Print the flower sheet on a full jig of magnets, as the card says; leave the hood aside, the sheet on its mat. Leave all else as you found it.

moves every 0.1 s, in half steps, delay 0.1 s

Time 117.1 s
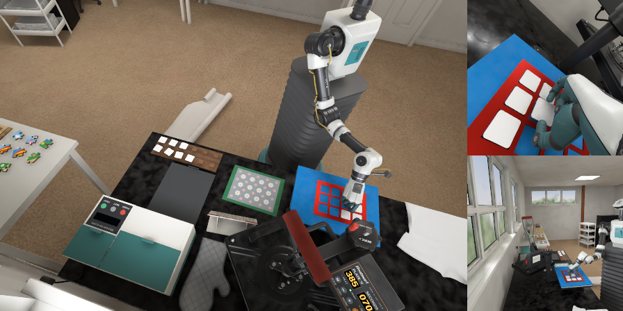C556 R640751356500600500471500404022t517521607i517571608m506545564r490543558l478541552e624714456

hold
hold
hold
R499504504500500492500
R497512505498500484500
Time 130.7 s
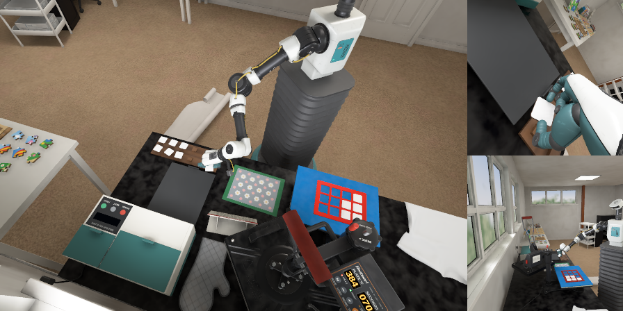C556 R485762406490597521401492489022t517521606i517571608m506545565r490542557l478541552e518690476

R595472453512462499500
R595474460510462499500
R596476462508462498500
R596478465508460498500
R593478466508462498500
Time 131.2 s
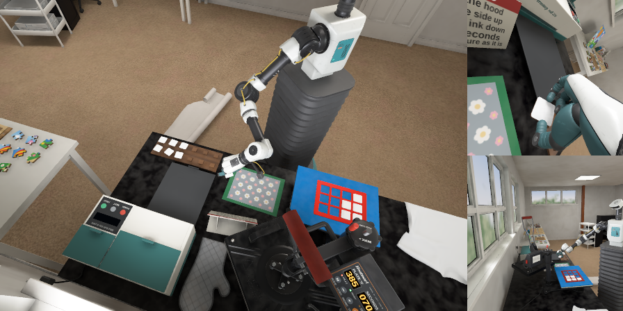C556 R506756396484595525409495459022t517521606i517571608m506545565r490542557l478541552e526698475

R594478470507460496500
R592480471505462497500
R591480475505462495500
R591480475505462495500
R589480478505460495500
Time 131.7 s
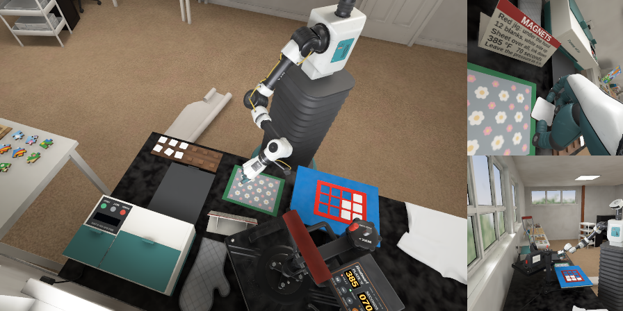C556 R532751387478595523431501428022t517521606i517571608m506545565r490542557l478541552e540710472

R589480478502460493500
R589480478502462493500
R588480480504462493500
R586482480504462491500
R586484480501460489500
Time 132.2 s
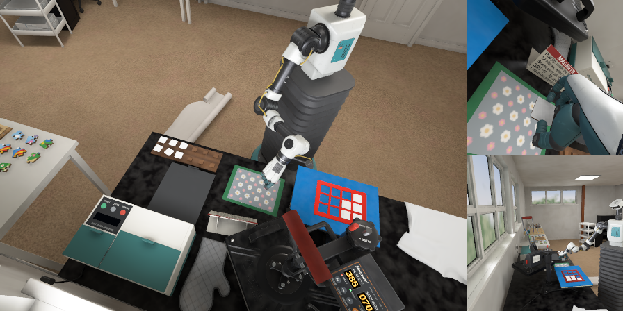C556 R552747382476595519457507410022t517521606i517571608m506545565r490542557l478541552e551715471

R582484483501462489500
R583486485502462491500
R581486486502462491500
R581488486501462489500
R581488486501462489500
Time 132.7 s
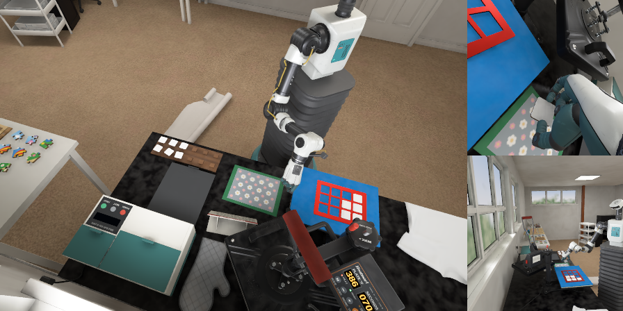C556 R575744376479597512495511401022t517521606i517571608m506545565r490542557l478541552e565719467

R580490488502462491500
R578492491502462491500
R578492491502462491500
R578492491500462492500
R576494491500462492500
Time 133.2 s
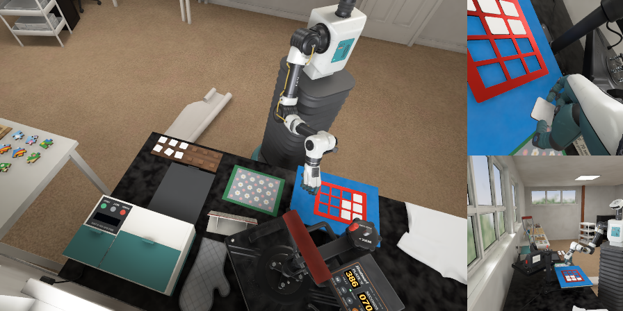C556 R596743373483598507529512405022t517521606i517571608m506545565r490542557l478541552e577720464

R576494491500462492500
R574496492502462491500
R573496494500462492500
R573500494500462492500
R571502495500460492500
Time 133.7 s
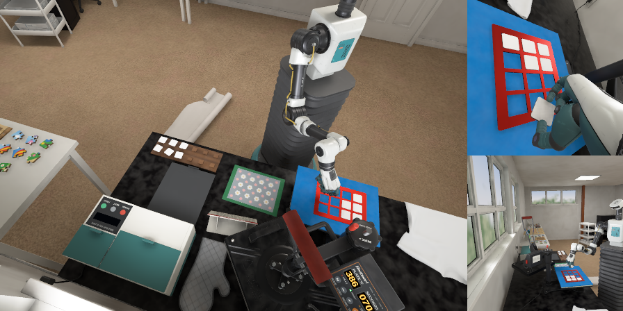C556 R615743370488599503561509421022t517521606i517571608m506545565r490542557l478541552e588718459

R569502495500462492500
R567504496500462492500
R567506497502462491500
R563508497500462492500
R562512499500462492500
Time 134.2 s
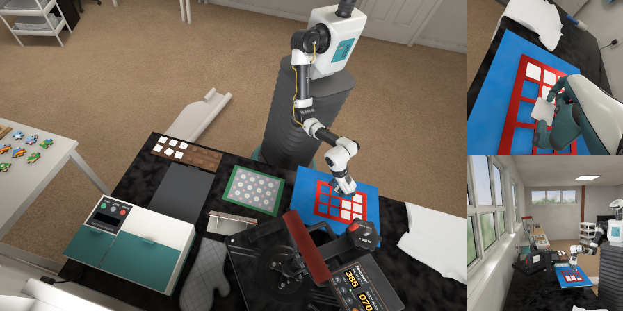C556 R632745368495600501584505446022t517521606i517571608m506545565r490542557l478541552e596714453

R558518500500460492500
R549520500500466492500
R535518501499476494500
R519514503499486496500
R507506502
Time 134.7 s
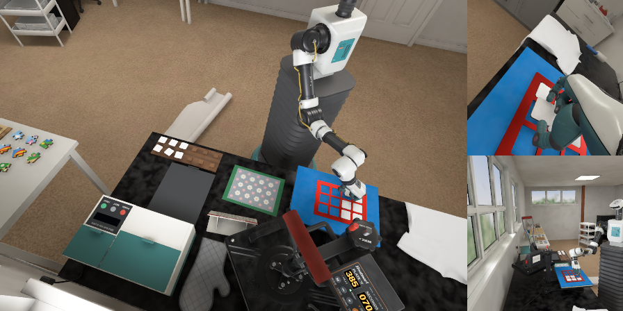C556 R644750368500600500595500470022t517521606i517571608m506545565r490542557l478541552e601709449

hold
R500496502
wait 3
R501498504
R499500504
hold
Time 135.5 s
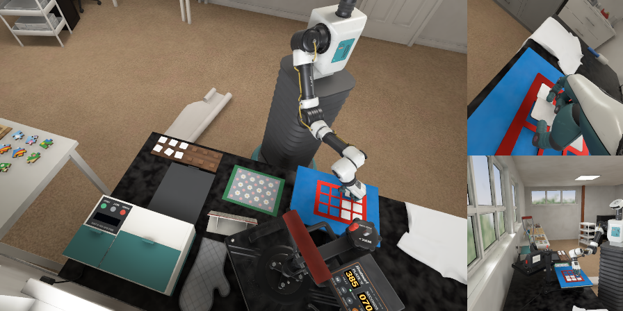C556 R644751368500600500596500470022t517521606i517571608m506545565r490542557l478541552e601709449

hold
hold
R498506499507500504500
R493514498514502507500
R494512500512502505500
R499508502
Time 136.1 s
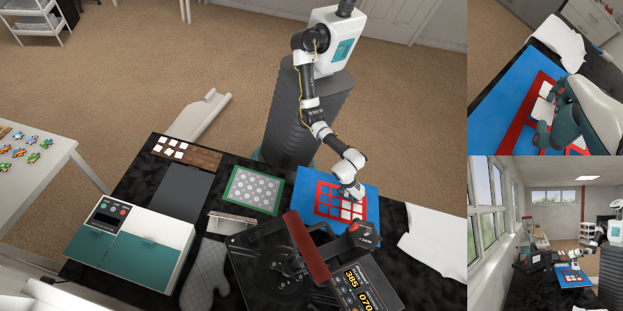C556 R642753367498600506595504470022t517521606i517571608m506545565r490542557l478541552e602707446

R503502503
R505500505t500503500i500494498r500501500
R505500505503500495500
R501502504505500488500t500502499i500496498
R498500500506500490500t500501499i500499499r500499500
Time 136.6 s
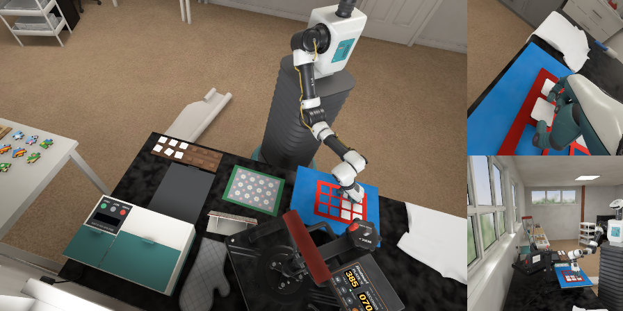C556 R643755368500600509595503470022t516521607i517571608m506545565r490542557l478541552e601706445

Rt500499499i500502500
Rt500497500i500503500
hold
hold
hold
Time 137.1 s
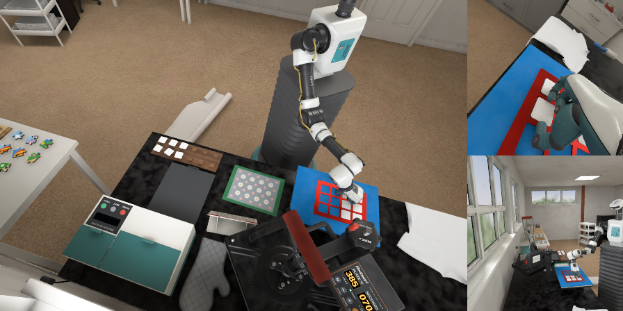C556 R643755368503599511595501470025t517519606i517573607m506545565r490541558l478541552e600706444

hold
R503488503t499498500i500504501
R497478503500502500500t498497500
R477470506499514504500t499499500
R451468510501526510500i499502500
R436470514503534512500t501501500i499500500m500499505r500500502l501498502
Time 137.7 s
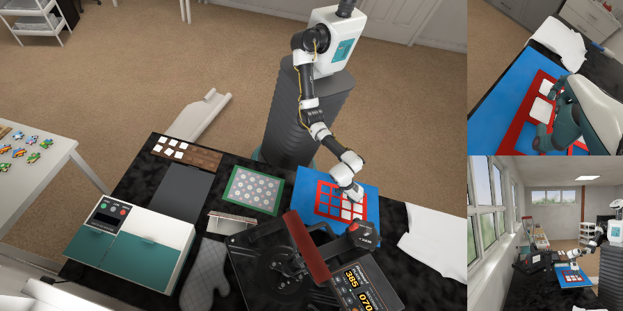C556 R641752368502599510594502466029t515517607i517577608m506545565r490541558l478541552e599707446

R427470514503536512500m500499507r500499506l501497503
R424476517501536514500m500499507l500499505
R424480519501536514500m500500504r500499504l500500504
R425484521501536512500m500500503r500500502
R421484522501538512500r500500502l500500502
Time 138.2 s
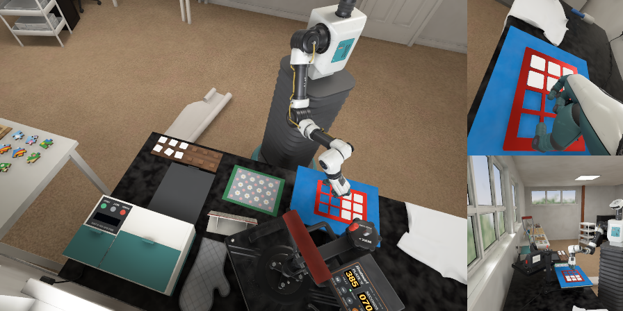C556 R620745372494599513576513436027t516517607i516577608m506543573r490540564l478539557e585716455

R419488522501536514500r500500502
R417490523501536514500l501500502
R419492522501536512500l501500501
R417494523499538513500
R417498523500536515500
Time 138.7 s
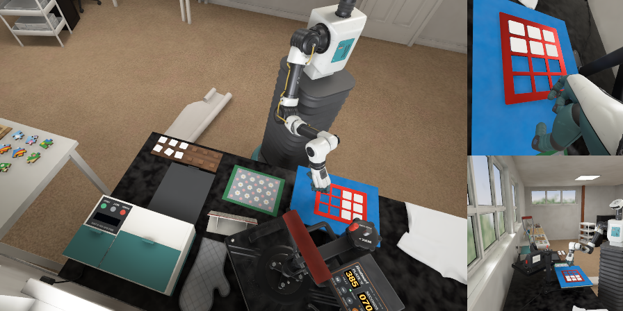C556 R598743378488598516549520415027t516517607i516577608m506543574r490540566l479539559e570718462

R418500525500536515500
R416500525500536515500
R415502523499536513500
R415504523499536513500
R413506524499538513500
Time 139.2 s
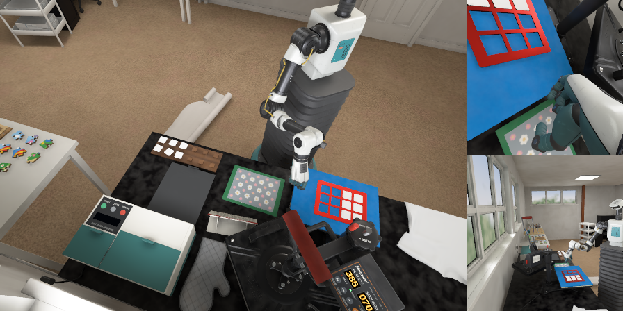C556 R578744383483597520520523405027t516517607i516577608m506543574r490540566l479539559e556717468

R416508525500536515500
R414510526500536515500
R414514526497536513500
R412514526497538513500
R412516526497538513500
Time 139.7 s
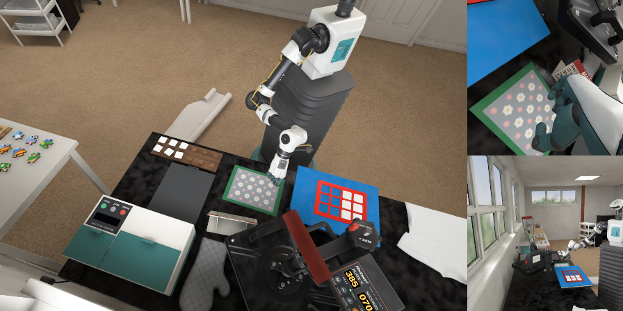C556 R553748390479595525482522404027t516517607i516577608m506543574r490540566l479539559e535707476

R412516526497536513500
R410518527497536511500
R410516529497536511500
R408518529495538512500
R408518529495538512500
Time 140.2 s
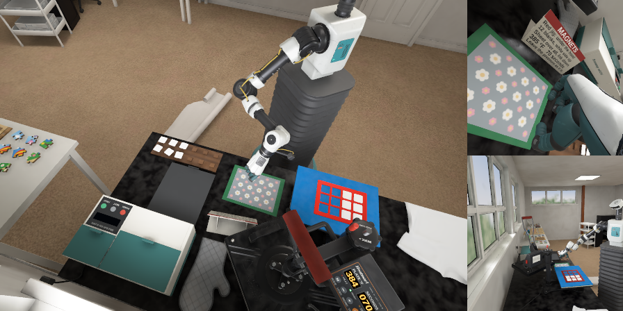C556 R529752397479593529450515415027t516517607i516577608m506543574r490540566l479539559e520693479

R406518530495538512500
R405516532495538512500
R405516534494536510500
R404514537492536510500
R404514538492538508500
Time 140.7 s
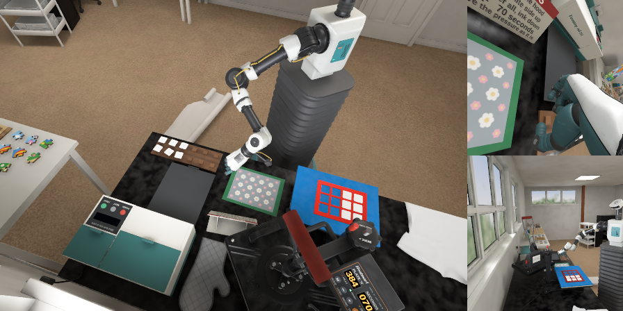C556 R504758406480593532424506436027t516518607i516577608m506543574r490540566l479539559e511679480

R405514540492538508500
R406512544489538507500
R407510548489538507500
R410506552489536505500
R411506555489536505500
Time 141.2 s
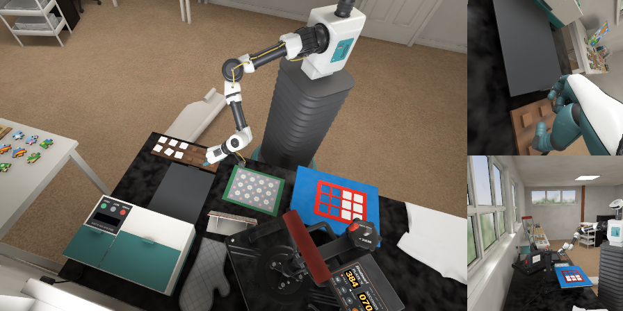C556 R480763417485594529406496465027t516517607i516577608m506543574r490540566l479539559e507667477

R414506559486536503500
R419506562486538501500
R425504562484536500500
R430504565484534500500
R435504568481534499500
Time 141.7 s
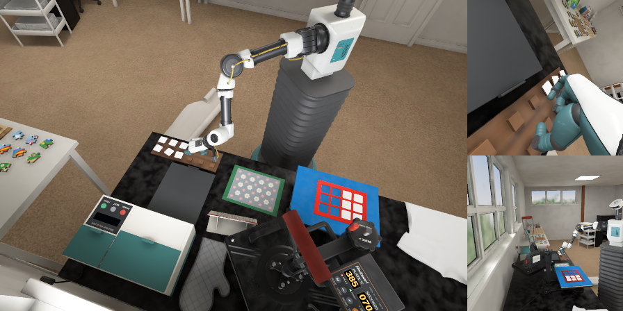C556 R460766430492597522400493494027t516518607i516577608m506543574r490540566l479539559e506661476

R441506570481532497500
R448508571479532497500
R457512567478528495500
R471512550483522496500
R485510533489512499500
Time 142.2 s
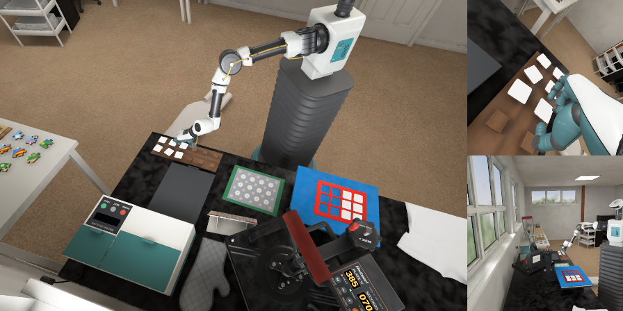C556 R444770448499600503403499526027t516518607i516577608m506543574r490540566l479539559e504662484

R499504513
R503498503500502500500
hold
hold
hold
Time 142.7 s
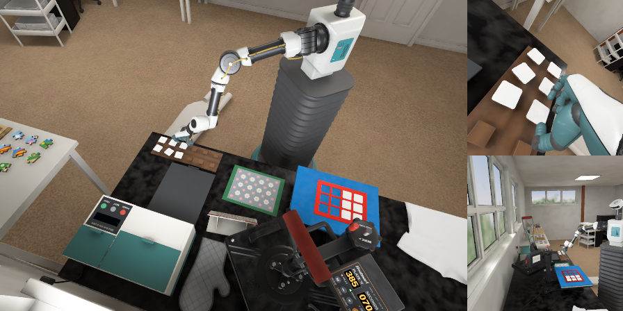C556 R442772450500600500405500530027t516517607i516577608m506543574r490540566l479539559e505665487

hold
R504492501
R508490500
R508488500
hold
hold
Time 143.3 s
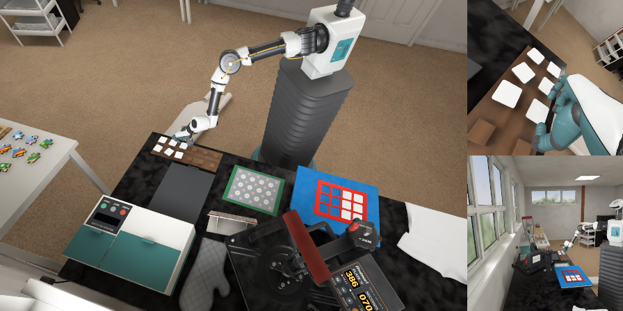C556 R443772450500600500405500530027t516518607i516577608m506543574r490540566l479539559e504663486

hold
R500502498499504502500
R501514496500508500500
R504520499500508500500
R506514500
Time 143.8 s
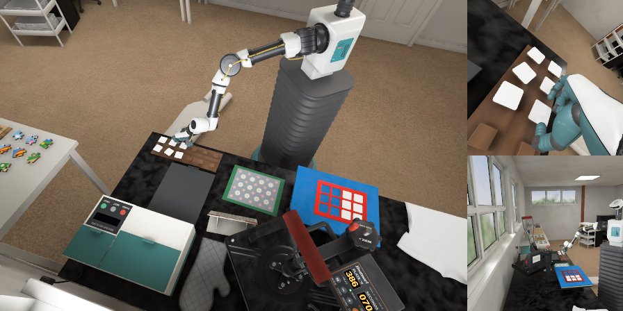C556 R442774450500600500406500533027t516518607i516577608m506543574r490540566l479539559e505669488

R504508501
R504502501
R504498501
hold
hold
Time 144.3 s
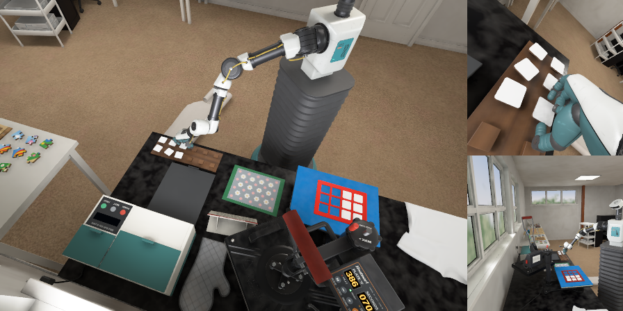C556 R442777450500600500406500534027t516518607i516577608m506543574r490540566l479539559e508675490

Rt501505500i501494500
hold
Ri501494500
Rt499500500i500499499
Rt499500499i500497498m500500499r500500499
Rt500502499i501496498m500500497r500500497l500500497
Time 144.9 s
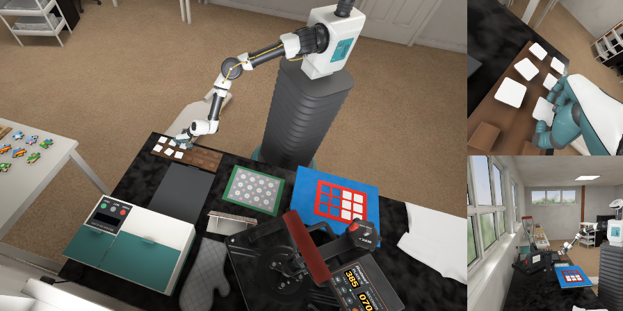C556 R442777450500600500406500534022t516520607i517571607m506543574r490540566l479539559e508675490

hold
Rt501504499i501496499m500500497r500500497
Rm500500497r500500497l501501498
Rm500500497l501501498
Rm500500497r500500497l501501498
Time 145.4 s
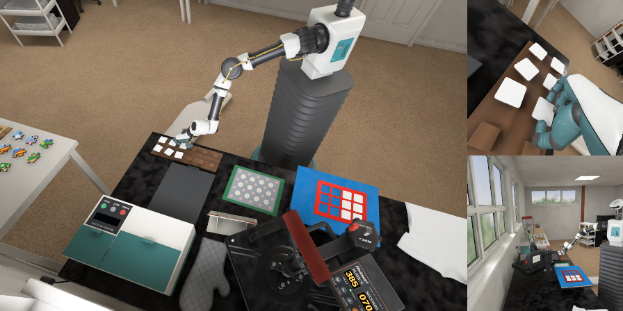C556 R442777450500600500406500534021t517521607i517571607m506543569r490540561l479540555e508675490

Rm500500497r500501497l500500498
R504490499
R504482499m500501498l500501498
R516472483504496499500
R542464452510488500500i500495499m500501498r500501499
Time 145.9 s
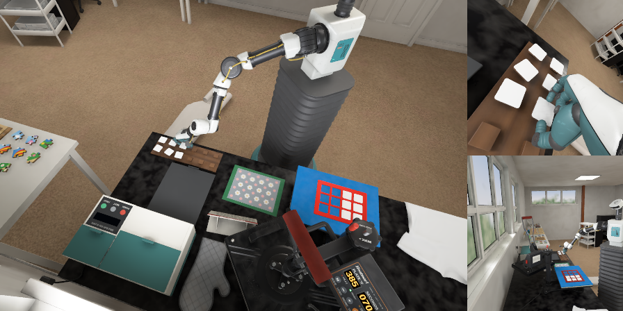C556 R442776450500600500406500534021t517521607i517571607m506544566r490541558l479541553e507674489

R564460426515482500500
R576462415517480502500
R580464418515480500500
R583468421512480499500
R585468427510478498500
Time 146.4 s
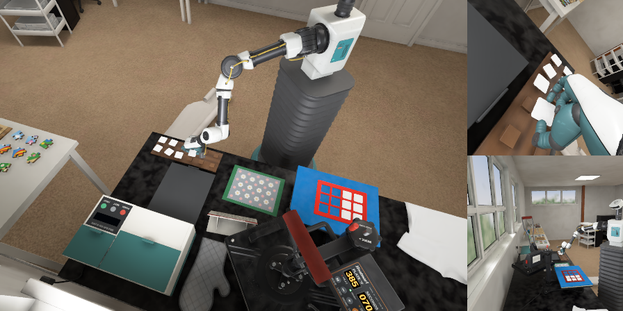C556 R461767429498599513401496516022t517521607i517571608m506545564r490542558l479541552e506666479

R588470431508478498500
R593470433506476499500
R594474437505476497500
R596476439505476495500
R597476443503478495500
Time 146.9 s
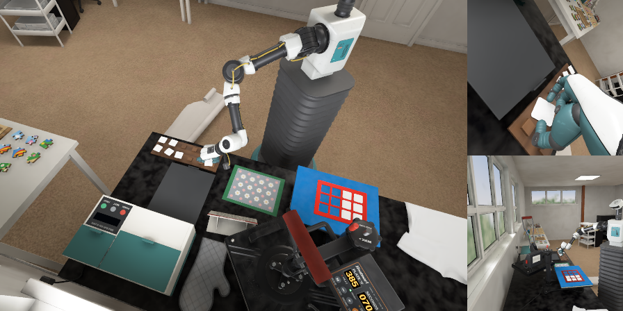C556 R481762413497598518400498497022t517521607i517571608m506545564r490542558l479541552e509671477

R597476445501478496500
R598476447499476496500
R598478446499476496500
R600476448497476495500
R601476450497476495500
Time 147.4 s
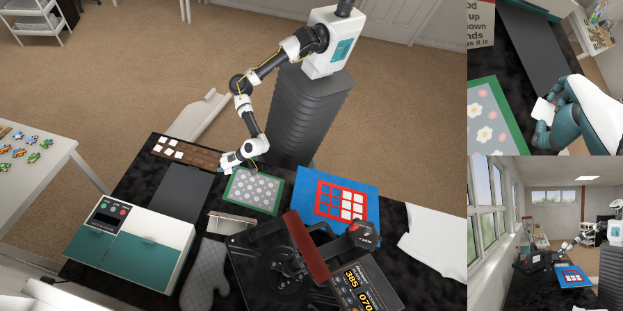C556 R506756399497598518403502477022t517521607i517571608m506545564r490542558l479541552e518689476

R599478452497476495500
R603478451497476495500
R603478451497476495500
R604478453497476497500
R602480456497478497500
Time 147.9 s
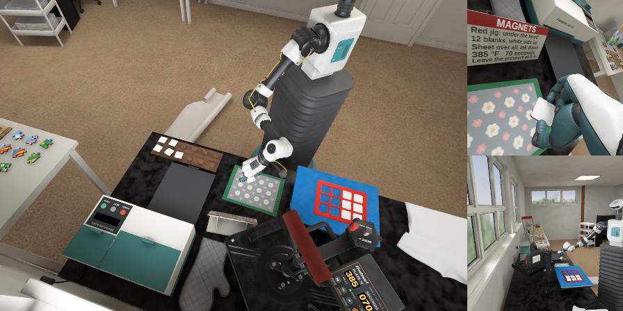C556 R535750384498599515411505454022t517521607i517571608m506545564r490542558l479541552e541709468

R603480458497478495500
R603480458495476495500
R603482458495476495500
R603482458495476497500
R605484459495474497500
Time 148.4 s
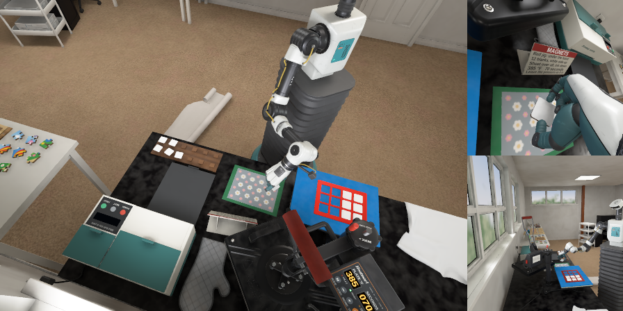C556 R561746373499599511423507437022t517521607i517571608m506545564r490542558l479541552e566716460

R605484459495474497500
R605486459495474497500
R605488459495474497500
R606494461493474498500
R606496463493474498500
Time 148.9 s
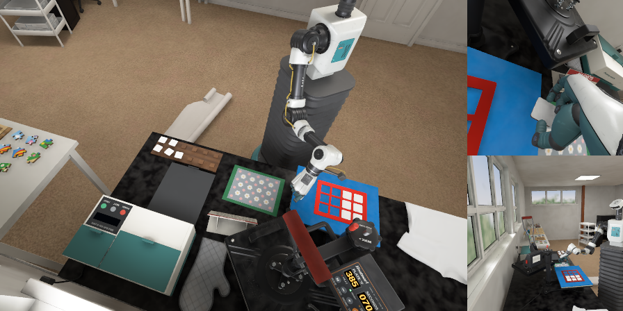C556 R586744362499600508438506422022t517521607i517571608m506545564r490542558l479541552e584716455

R607500465493474498500
R605504465493472498500
R605512465493470498500
R603518466494470500500
R588522474494474500500
